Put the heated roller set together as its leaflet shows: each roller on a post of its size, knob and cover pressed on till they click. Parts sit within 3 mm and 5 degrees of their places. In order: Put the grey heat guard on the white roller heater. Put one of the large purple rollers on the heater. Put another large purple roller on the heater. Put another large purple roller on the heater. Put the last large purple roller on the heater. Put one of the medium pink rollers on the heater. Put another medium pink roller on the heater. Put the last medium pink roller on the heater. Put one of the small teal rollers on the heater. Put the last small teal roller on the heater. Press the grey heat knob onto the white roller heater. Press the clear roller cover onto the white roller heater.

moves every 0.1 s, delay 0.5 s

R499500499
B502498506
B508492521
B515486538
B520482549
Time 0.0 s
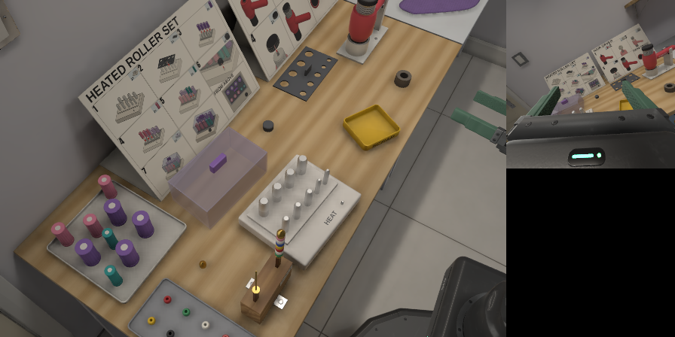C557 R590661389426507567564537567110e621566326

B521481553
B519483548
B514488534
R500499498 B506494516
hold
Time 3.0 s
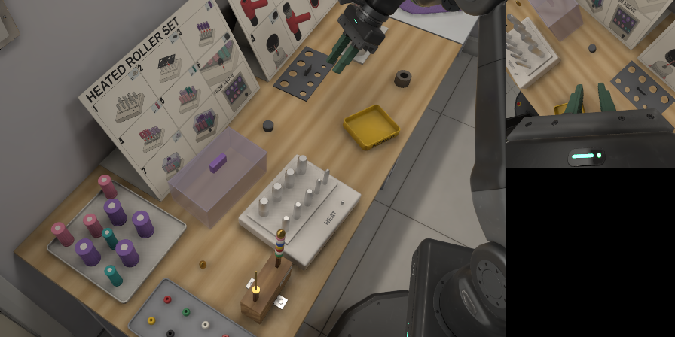C557 R540701454460589477460506592025e573598389

R494523526513481491500
R497516514508489495500
R500508505504495498500
hold
hold
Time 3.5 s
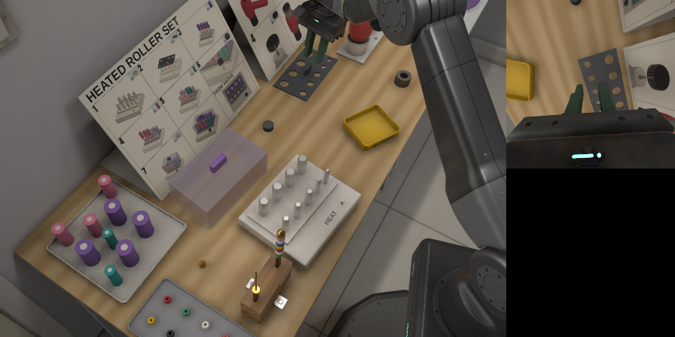C557 R532717477495600492422501562025e556621399

hold
hold
hold
R502498498
hold
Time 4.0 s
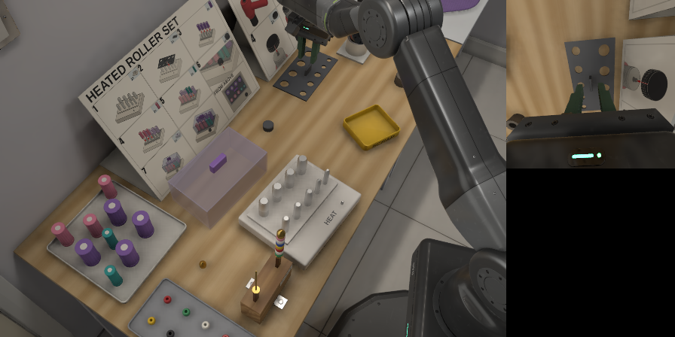C557 R531721481500600500416500554025e554624400

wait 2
R501506498
R501513498
R501520499
R500522499
R501520498
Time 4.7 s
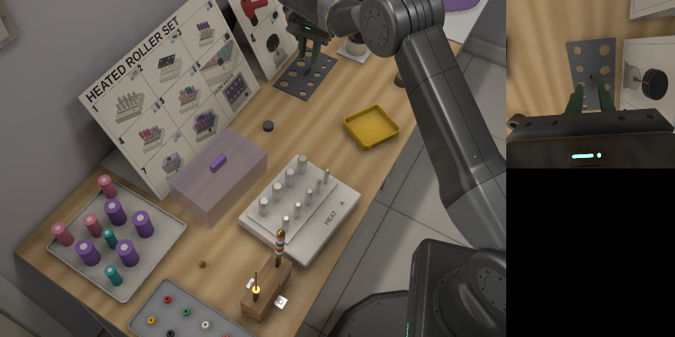C557 R531721481500600500416500554025e554624400

R501514498
R501506499
R500501499
hold
R501499499501500500474
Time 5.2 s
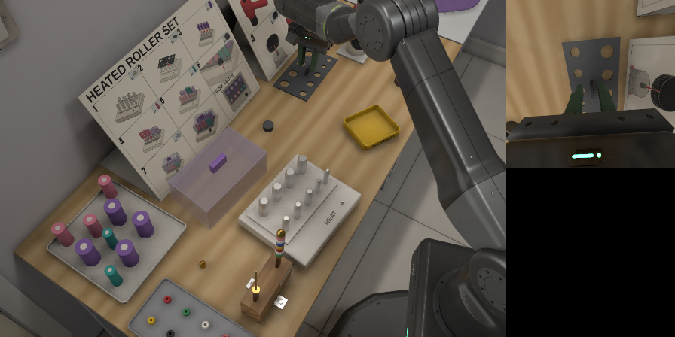C557 R531731481500600499416501554025e553629402

R501499499
hold
hold
R500498499
R500491499
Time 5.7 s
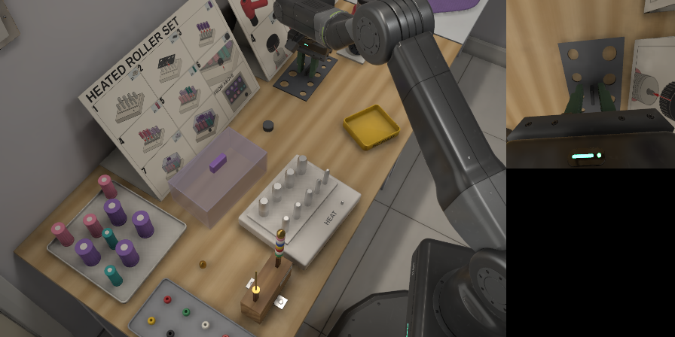C557 R531734481500600499416500554025e553630402

R500481496
R499472484
R497468471
R495470461500501500500
R494475456499502500500
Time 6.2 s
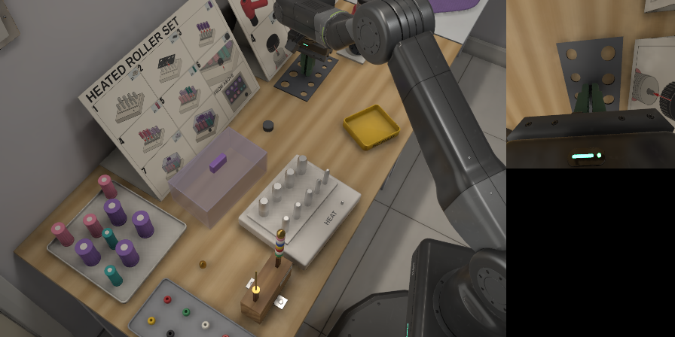C557 R531733481500600500416500554005e553629402

R495478453
R495480452500501500500
R494482452500502500500
R494484451
R494485451499501500500
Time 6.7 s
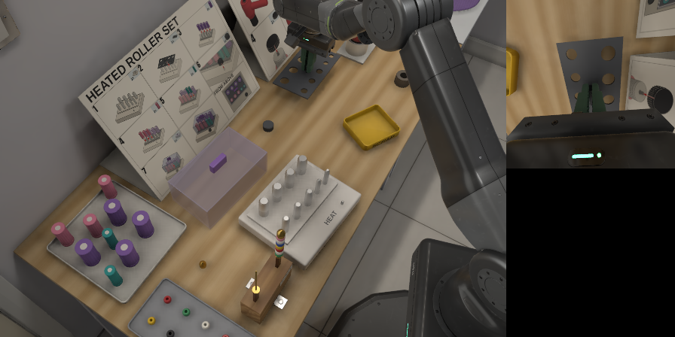C557 R530719467500600501416500555005e553609390

R494486451
R494487451500501500500
R494488450500502500500
R494489450
R494490450499501500500
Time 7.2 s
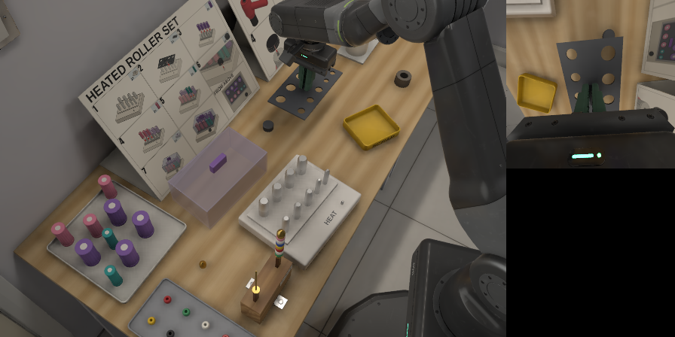C557 R526709441500600500418500557005e554591372

R494491449499502500500
R494493449500502500500
R494496449
R494498450500501500500
R494504452499502500500
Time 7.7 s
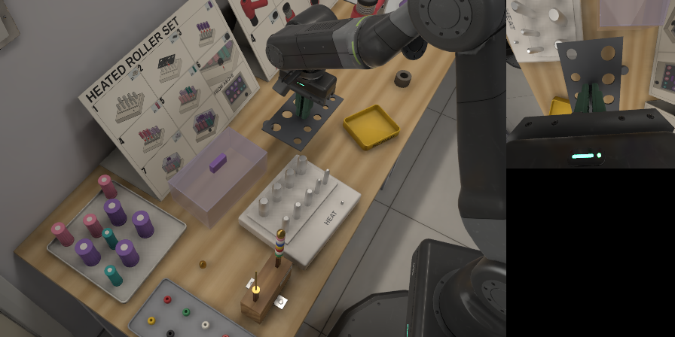C557 R522703413500600500419500559005e556580353

R495509455
R497513470500501500500
R499514485
R500509495
hold
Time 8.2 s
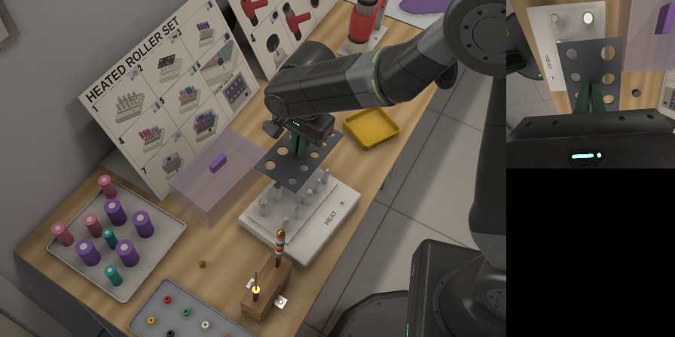C557 R519701388500600501421500561005e558574340

hold
hold
hold
hold
R500500500
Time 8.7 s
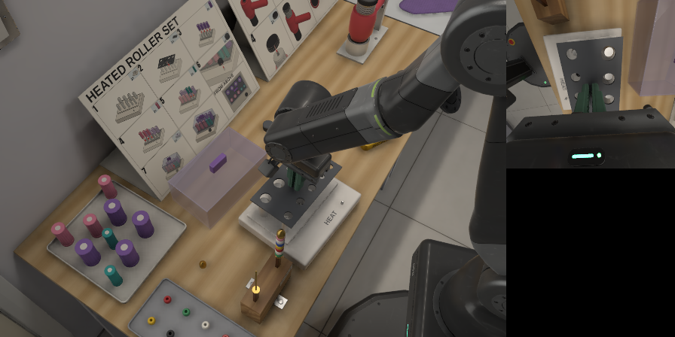C557 R517707374500600500422500562005e555574335

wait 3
R499504499
R497509499500501500500
R498514499
R500517499
R500523499
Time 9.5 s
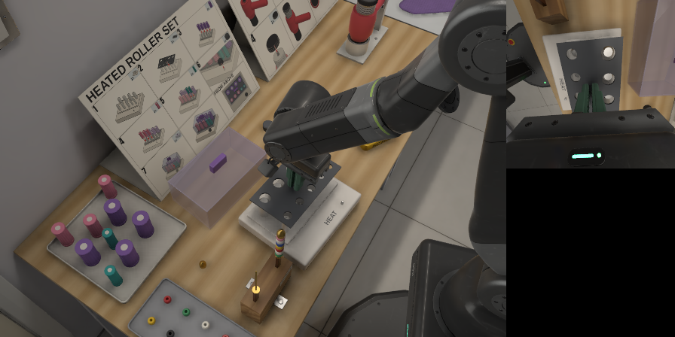C557 R517707375500600500422500562005e555574335

R500527499
R500521499
R500513498
R501506498
hold
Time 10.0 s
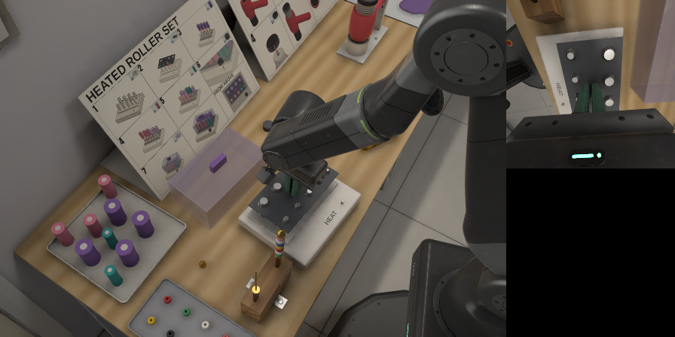C557 R516715375501600500422500563005e550577338

hold
R500500498500500500514
R500500498500500500508
hold
hold
